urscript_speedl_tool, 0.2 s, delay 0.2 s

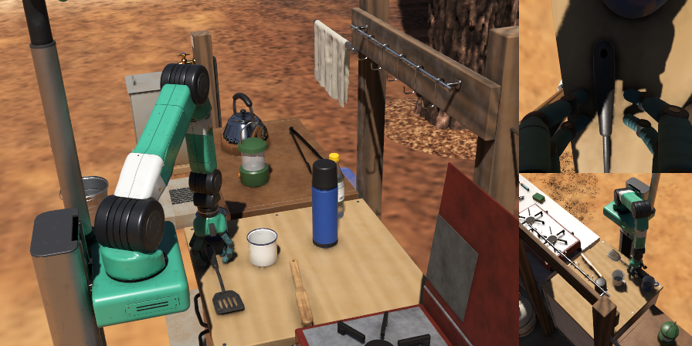R -190 1055 1573, 0 100 0, 97 0 25, 45, tips 18 -30 147, 18 31 147, -18 31 147, -18 -31 147. Camera 1072, -2 45 89, 100 5 0

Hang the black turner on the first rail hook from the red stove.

speedl(in_tool([0.000, 0.000, 0.000, 0.00, 0.00, 0.00]), a=5)
rq_move(178)
set_thumb([0.000, 0.030, 0.000])
set_index([0.000, -0.031, -0.001])
set_middle([0.000, -0.023, -0.001])
set_ring([0.000, 0.025, -0.002])
